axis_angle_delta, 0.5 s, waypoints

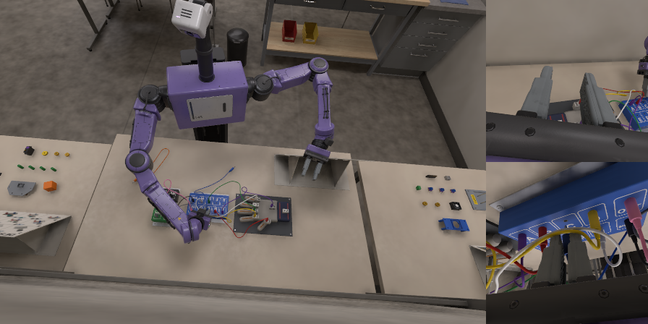R 519 -91 880, -54 31 -78, -49 -87 -1, 10. L 514 351 1118, 81 -54 -24, -55 -83 0, 36. Base. Camera 837 -43 1960, -45 14 -88, 20 98 6

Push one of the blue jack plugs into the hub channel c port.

right position: 0.0 -0.1 -0.9; gripper: 0.0
left position: 0.0 0.0 0.0
base: 0.0 0.0 0.0
